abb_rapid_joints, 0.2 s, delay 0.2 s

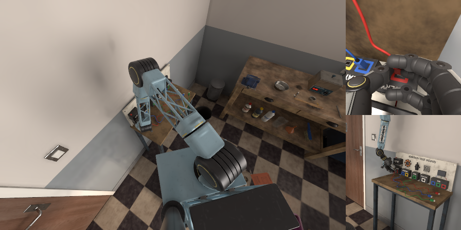R joints -24 75 12 110 18 -44 -126, 627 357 60, 57 22 -79, -60 77 -22, 11, tips 0 -30 180, 30 -16 152, 0 5 171, -30 -19 145. Torso joints 852. Base. Head -13 58. Camera 7 189 1138, 51 -12 -85, -22 -98 0
MoveAbsJ [-24.4,74.6,11.8,110.1,18.4,-44.4,-126.3], vmax, fine, tool0;
g_MoveTo 11.0;
Set_thumb [0.0,-29.7,179.7];
Set_index [30.3,-16.4,151.7];
Set_middle [0.0,4.6,171.0];
Set_ring [-30.3,-19.5,145.2];
Set_torso [852.0];
Set_base [0.0,0.0,0.0];
Set_head [-12.7,58.5];

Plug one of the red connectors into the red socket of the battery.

MoveAbsJ [-24.7,74.7,11.7,109.3,18.8,-43.7,-126.5], vmax, fine, tool0;
g_MoveTo 0.0;
Set_thumb [0.0,-13.8,175.4];
Set_index [30.3,-16.2,151.9];
Set_middle [0.0,-12.1,161.4];
Set_ring [-30.3,-19.7,144.9];
Set_base [0.1,0.0,0.0];
